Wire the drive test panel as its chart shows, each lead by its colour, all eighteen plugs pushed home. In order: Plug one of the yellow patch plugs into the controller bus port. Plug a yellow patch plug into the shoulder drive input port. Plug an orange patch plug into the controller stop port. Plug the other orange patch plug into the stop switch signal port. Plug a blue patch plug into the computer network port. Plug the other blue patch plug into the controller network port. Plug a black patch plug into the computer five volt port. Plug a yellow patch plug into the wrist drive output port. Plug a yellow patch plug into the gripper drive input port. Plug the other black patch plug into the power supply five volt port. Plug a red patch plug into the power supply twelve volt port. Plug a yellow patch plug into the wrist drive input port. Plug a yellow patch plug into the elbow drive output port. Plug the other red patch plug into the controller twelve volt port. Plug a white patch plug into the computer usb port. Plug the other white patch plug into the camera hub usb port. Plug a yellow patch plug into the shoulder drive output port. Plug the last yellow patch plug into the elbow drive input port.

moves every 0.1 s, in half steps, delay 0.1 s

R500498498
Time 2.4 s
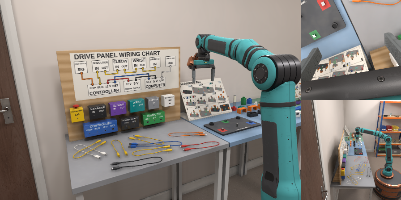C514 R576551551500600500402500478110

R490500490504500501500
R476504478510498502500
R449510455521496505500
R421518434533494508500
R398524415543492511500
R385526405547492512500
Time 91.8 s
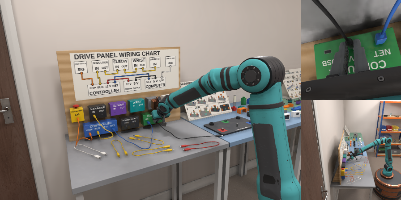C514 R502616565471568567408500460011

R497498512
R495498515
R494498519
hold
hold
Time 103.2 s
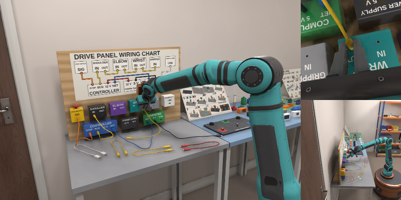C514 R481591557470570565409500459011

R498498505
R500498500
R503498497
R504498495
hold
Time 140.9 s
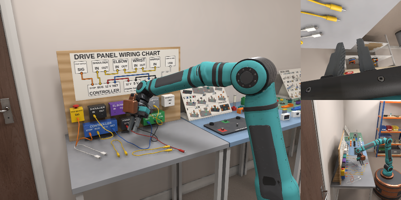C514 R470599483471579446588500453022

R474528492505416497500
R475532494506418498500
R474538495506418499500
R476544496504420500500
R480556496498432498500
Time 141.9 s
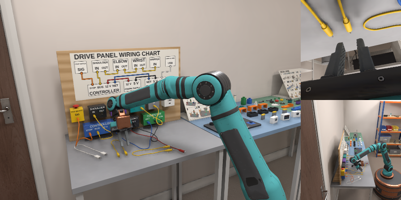C514 R462619481523578441593500537022

hold
hold
hold
R503512499
R503526499
R503538499
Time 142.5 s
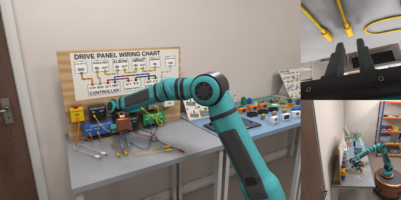C514 R462621481524577440593500537022

R503538499
R503528499
hold
hold
hold
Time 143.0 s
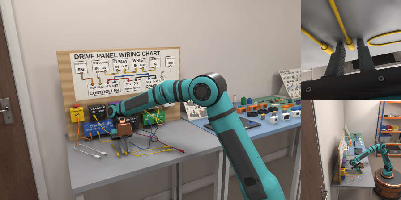C514 R462628481524576440593500537022

R503498499500500500478
hold
hold
hold
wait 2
R503476499506500502500
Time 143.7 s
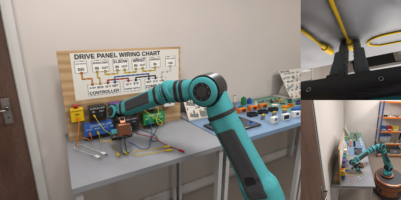C514 R462628481524576440593500537010

R503454499511504504500
R506424500515518506500
R511408500517534507500
R519414501511554504500
R524430497506570502500
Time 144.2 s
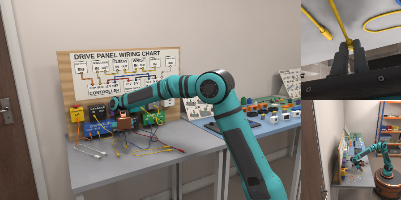C514 R463617481516581444596500527010

R527446498500580500500
R526454500498586502500
R528456501498586502500
R528458501498586502500
R528460504498586502500
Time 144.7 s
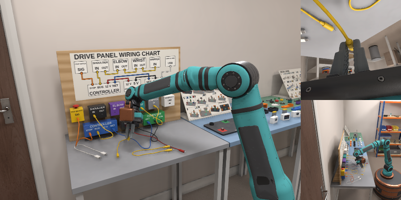C514 R468607481484582444596500472010

R527460512499586503500
R523462524499586503500
R518462538499586503500
R511464556498586504500
R506464569499586504500
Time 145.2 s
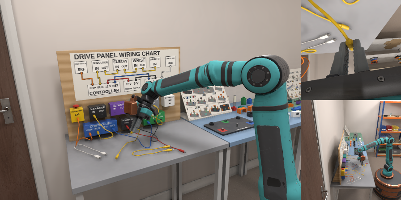C514 R472600486455581462564499423010

R506466576500586503500
R505468579501586503500
R506468578503586503500
R508470579503586505500
R509470581503588505500
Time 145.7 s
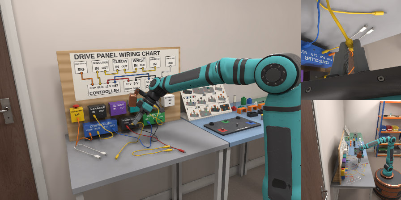C514 R473594501439579493510499401010

R510472581502588504500
R512474579502586502500
R514474577504586501500
R514476575504584501500
R515476575505582502500
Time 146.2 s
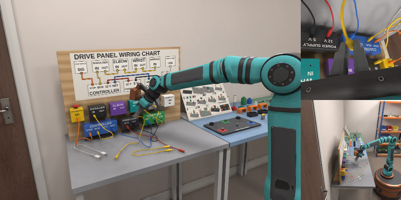C514 R475589517445578529453499412010

R516478575506580501500
R513480579506578501500
R508490579504566501500
R496500580504552501500
R487512573503532499500
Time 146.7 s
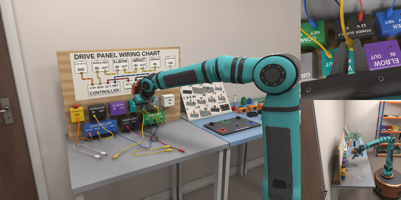C514 R477586532466577554415499447010

R482516568503518499500
R479520559503508499500
R481518548
R487512532
hold
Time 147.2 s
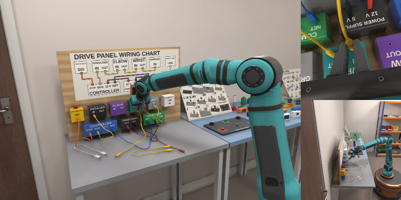C514 R473590545472577558410500457010

hold
hold
hold
hold
hold
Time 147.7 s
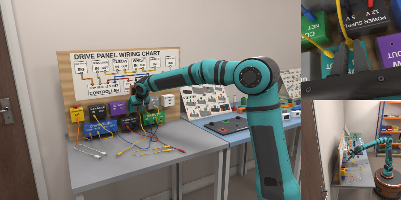C514 R472591546472576558410500457010

R499498506500502500500
R497498512
R495498515
R494496513500502500500
R496494509
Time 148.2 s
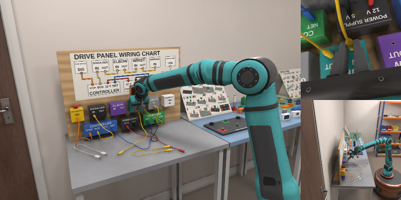C514 R472591548473576558409500458010

R497494507
R499496506500500500500
hold
hold
hold
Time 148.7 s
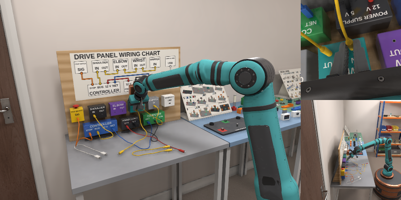C514 R471590549473576559409500458010

hold
hold
hold
R498500508
R495500515
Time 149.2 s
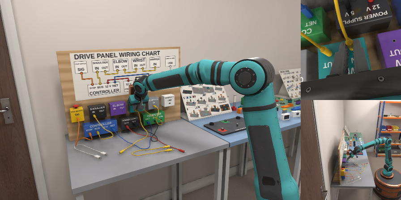C514 R471590549473577559409500458010

R492500523
R492500523
R493500521
R496500514
R499498506
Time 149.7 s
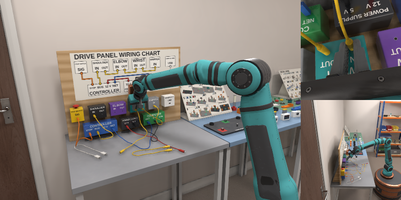C514 R470591552474578557409500458010

R500498500
R502498496
hold
R503498497
hold
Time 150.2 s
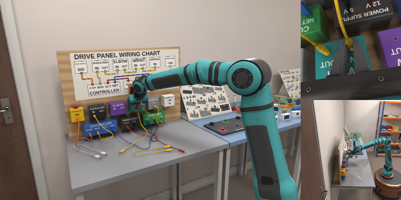C514 R470591552473577558409500458010

hold
R503498497500500500515
R503498497500500500512
hold
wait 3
R506488492
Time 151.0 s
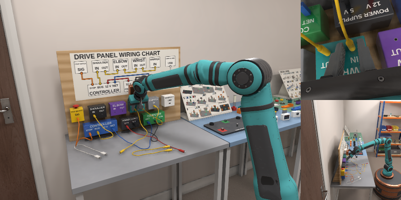C514 R470591551473576559409500458022

R513476477
R522462448500494500500
R531454413498480499500
R534460384498462499500
R535474366496444498500
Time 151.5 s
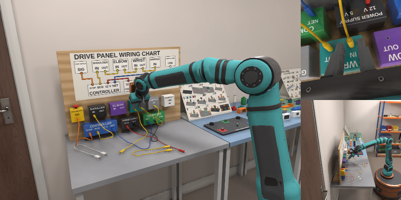C514 R473586543470577557412500453022

R525486370497430498500
R512494392497422498500
R495496424497418497500
R481498455497416497500
R468496479496414498500
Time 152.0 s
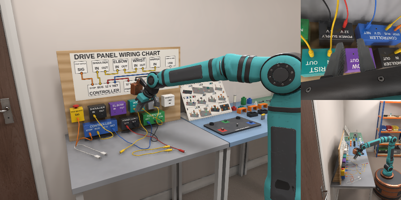C514 R476584521450579536443501418022

R461496498496412498500
R459496506497412497500
R460496507497412499500
R466494503498418498500
R474494500500432498500
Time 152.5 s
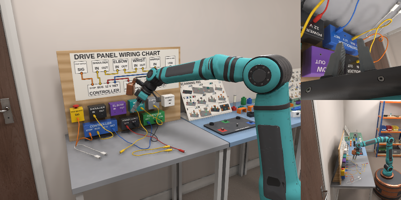C514 R468584520441581501499500400022

R484496499500452498500
R492496499500472500500
hold
hold
hold
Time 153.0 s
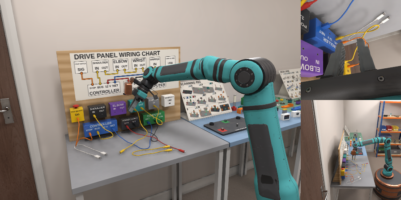C514 R465583520443581485525500403022

hold
R502504478499492502500
R501510451499482504500
R501518413496468507500
R499526385495458511500
R500536367493450513500
